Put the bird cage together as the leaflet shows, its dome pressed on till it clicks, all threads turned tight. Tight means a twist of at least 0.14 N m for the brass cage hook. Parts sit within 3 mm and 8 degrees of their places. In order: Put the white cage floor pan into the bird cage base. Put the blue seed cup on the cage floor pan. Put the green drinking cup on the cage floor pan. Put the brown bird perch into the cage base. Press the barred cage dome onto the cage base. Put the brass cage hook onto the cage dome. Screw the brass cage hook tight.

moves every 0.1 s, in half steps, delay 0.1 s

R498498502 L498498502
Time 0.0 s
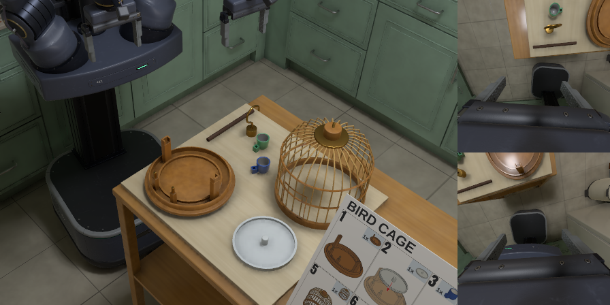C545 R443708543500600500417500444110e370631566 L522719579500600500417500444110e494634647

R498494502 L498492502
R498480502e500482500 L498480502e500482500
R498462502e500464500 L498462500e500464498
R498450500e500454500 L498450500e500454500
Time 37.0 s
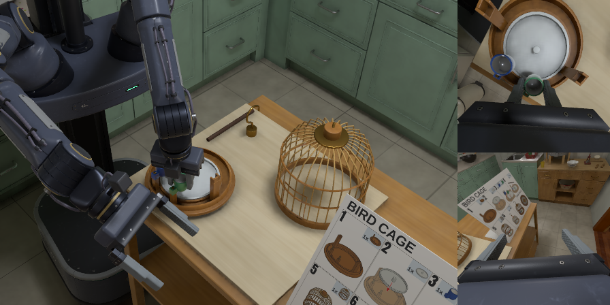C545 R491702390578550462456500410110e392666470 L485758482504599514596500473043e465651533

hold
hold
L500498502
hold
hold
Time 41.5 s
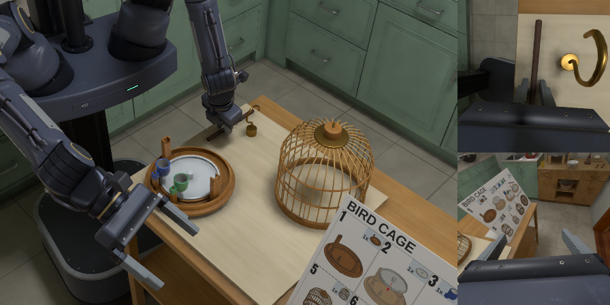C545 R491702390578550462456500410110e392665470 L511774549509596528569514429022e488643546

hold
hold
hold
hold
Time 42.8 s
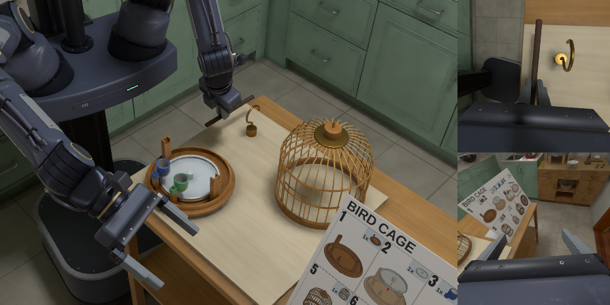C545 R491702390578550462456500410110e392665470 L509756546510596527569513429010e483630558

L457438424502578500500
L456456420500586500500
L457472422500588500500
L457482422500590500500
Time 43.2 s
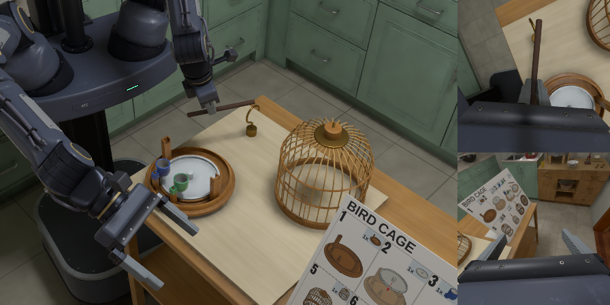C545 R491702390578550462456500410110e392666470 L500742530522595520525514404010e475623565

L454492420500588500500
L452498418498588500500
L453510424498578500500
L461522436498562500500
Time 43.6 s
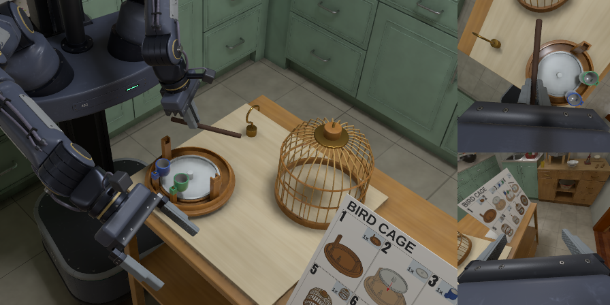C545 R491702390578550462456500410110e392666470 L490740513530595502461514409010e472624563

L476532459500542502500
L487532481500528502500
L496522496498514500500
L498510500498506500500
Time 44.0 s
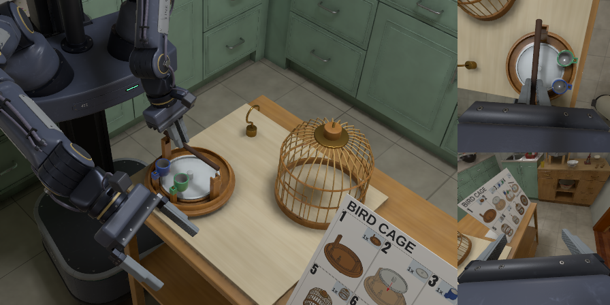C545 R491702390578550462456500410110e392665470 L485746503528596492432514428010e472628557

hold
L500500502
hold
hold
hold
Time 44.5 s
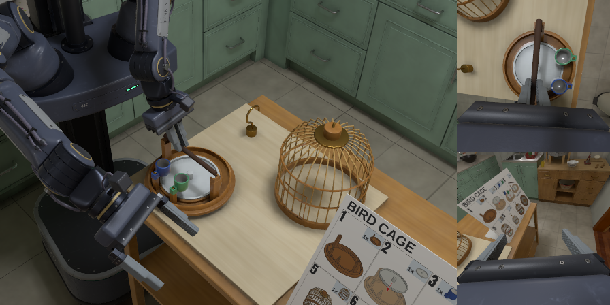C545 R491702390578550462456500410110e392665470 L484748503528596490430513430010e471629556

hold
hold
L502498504
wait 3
L506476508494502492500
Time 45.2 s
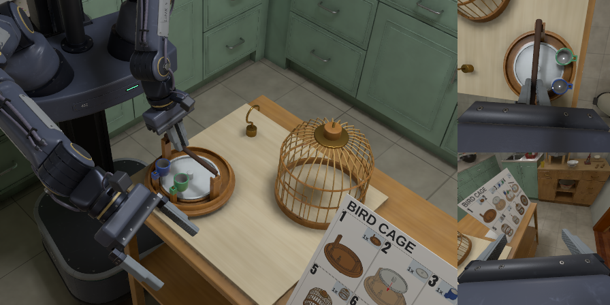C545 R491702390578550462456500410110e392665470 L484747503528596490430513430010e471629556

L513456517487502483500
L521458529479502477500e454468544
L528474539477504475500e432478535
L520486535479504475500e407490520
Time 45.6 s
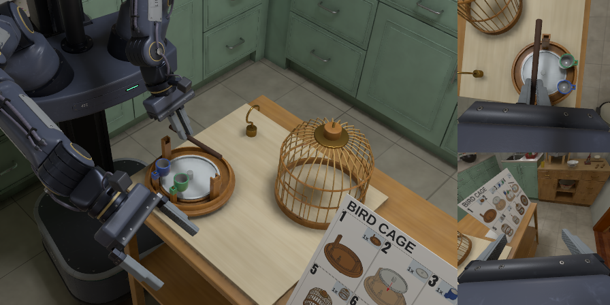C545 R491702390578550462456500410110e392665470 L488740507539590479431514430010e465624562

L503492520479502477500
L482496493477502477500
L469496471477504477500
L469504467481504481500
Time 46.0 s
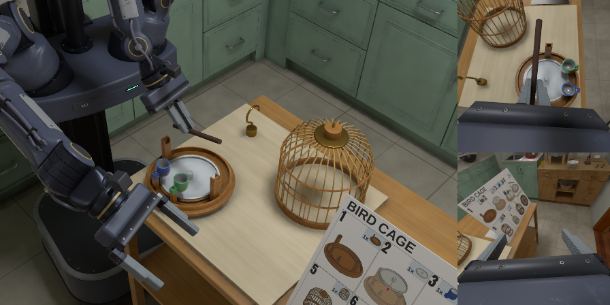C545 R491702390578550462456500410110e392666470 L487739508553578465431515429010e441625565

L477510475487502487500
L489510487492500494500
L494506496496500496500
hold
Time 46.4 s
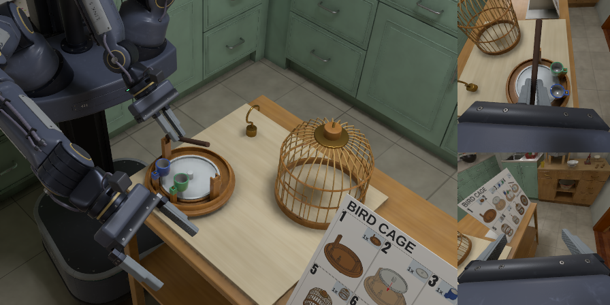C545 R491702390578550462456500410110e392666470 L483741503558570458431515429010e418636563

hold
hold
L496502508502500504500
L491504512506500506500
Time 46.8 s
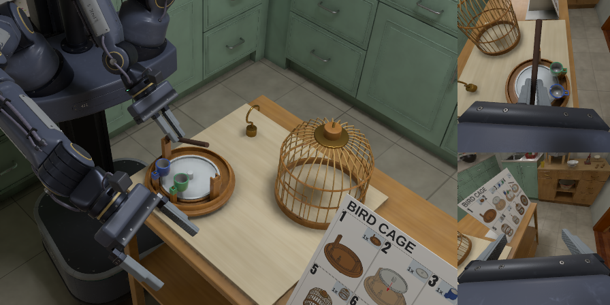C545 R491702390578550462456500410110e392666470 L483741503559569458431515429010e417638563

L496506510506500506500
L500508504504500506500
L502508500
L502506500500500500500
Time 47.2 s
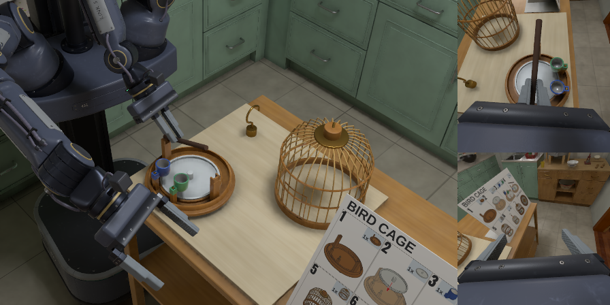C545 R491702390578550462456500410110e392666470 L482743504556573460431514429010e422634562

L502508502498500498500
L500510504496500496500
L498512506494500496500
L496512506496500496500e422564506
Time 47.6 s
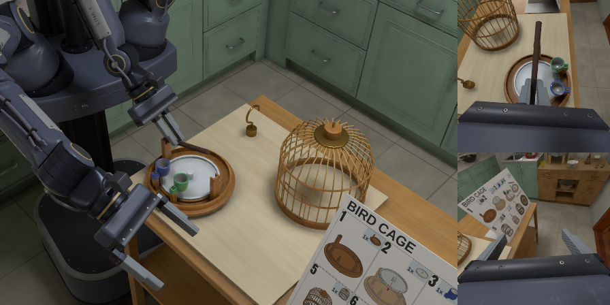C545 R491702390578550462456500410110e392666470 L482745504557571459431515429010e417639561

L498510506e442554505
L500508504e462540502
L500504504498500500500e480524501
hold
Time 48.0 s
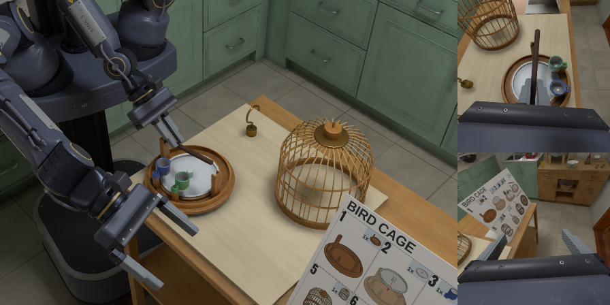C545 R491702390578550462456500410110e392666470 L482747504558570458432515429010e404650562

hold
hold
L500488504
L500478504
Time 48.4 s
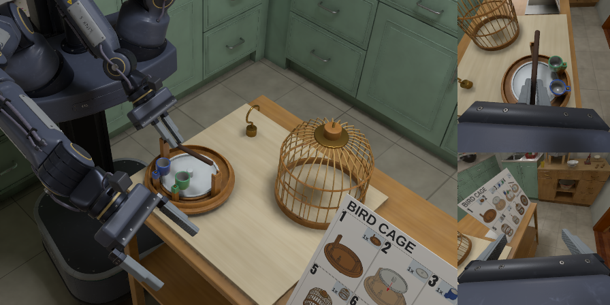C545 R491702390578550462456500410110e392666470 L482747504559569458432514429010e402652563

L500472504
L502474502500500500500
L500484502
hold
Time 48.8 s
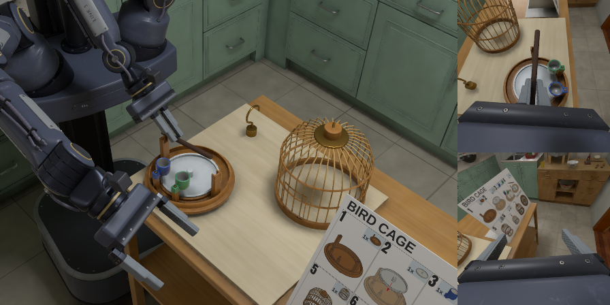C545 R491702390578550462456500410110e392666470 L482742504558570458431514429010e409643565

hold
hold
L506490502506498506500
L510484502512494511500
L512498503515492517500
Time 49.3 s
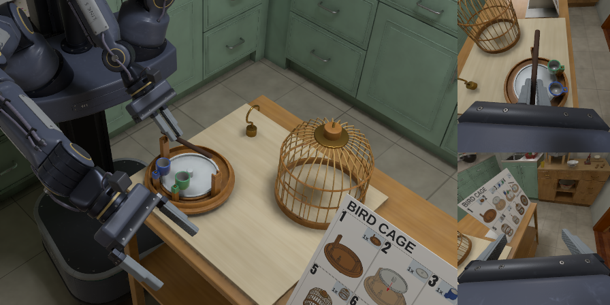C545 R490702390578550462456500410110e392666470 L482741504558571459431515429010e415638564

L506522504517492517500
L500530504515494515500
L498528506511494513500
L500518506508496508500
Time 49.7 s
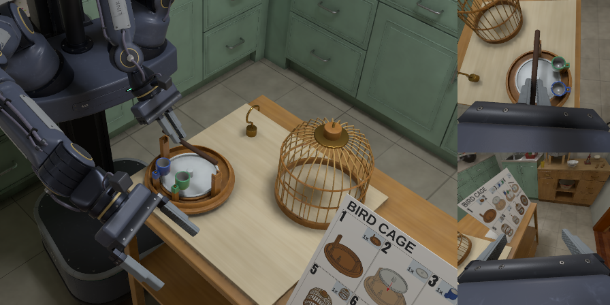C545 R491702390578550462456500410110e392666470 L483744504551581471434516427010e439629559

L500508504
L500502502500500502500
hold
hold
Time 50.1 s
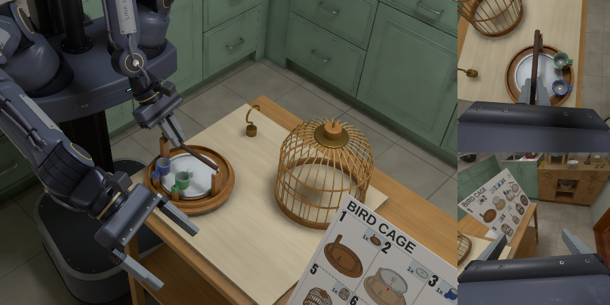C545 R491702390578550462456500410110e392666470 L483746505548584475434516426010e444629557

L502502504504500502500
L500504504506500506500
L500506502506500506500
L500508502504500504500
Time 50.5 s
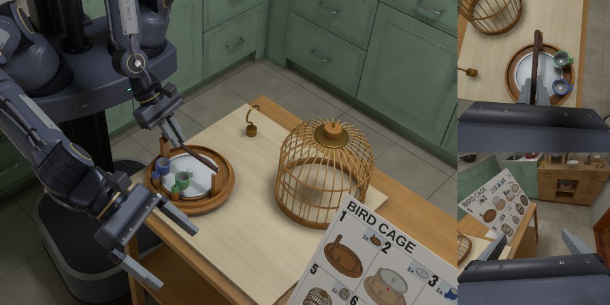C545 R491702390578550462456500410110e392666470 L483747505546586477434516427010e447629557

L502508500
L504506500
L504506500498500498500
L502508502496500496500
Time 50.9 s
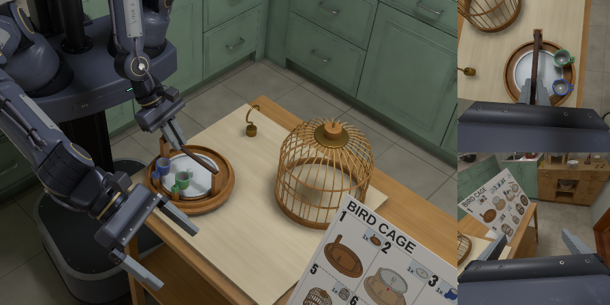C545 R491702390578550462456500410110e392666470 L483749504545587478434516427010e449629555

L500510502494500496500
L500512504496500496500
L500510504
L500506504498500498500
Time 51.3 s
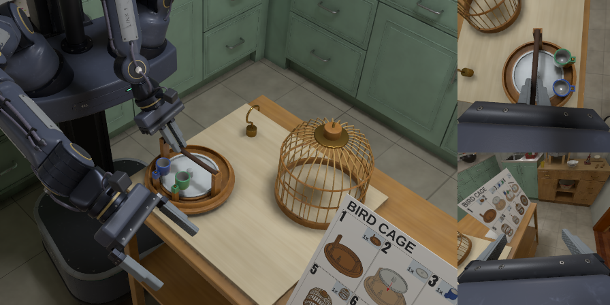C545 R491702390578550462456500410110e392666470 L484751504547585476434516426010e443632553

L500504502
hold
hold
L500502502500500502512
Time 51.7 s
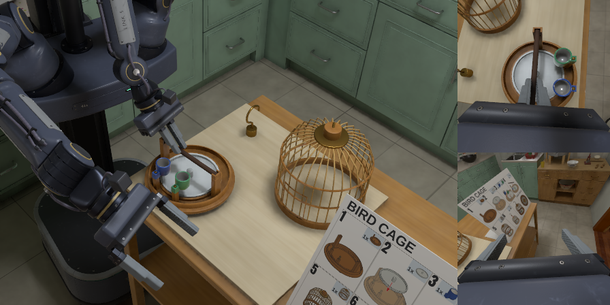C545 R491702390578550462456500410110e392666470 L483752504548584475434516426010e440633553

hold
hold
L500502502500500500500
hold
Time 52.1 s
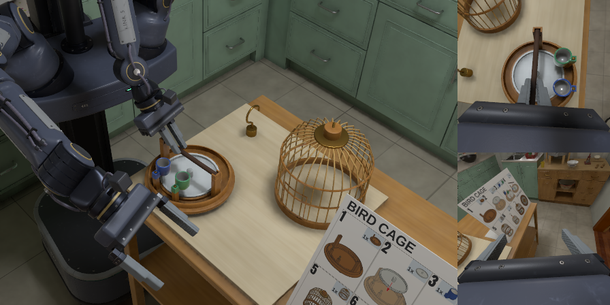C545 R491702390578550462456500410110e392666470 L483752504548584475434516426019e441633553

hold
hold
hold
L494472508
L493444512500498502500
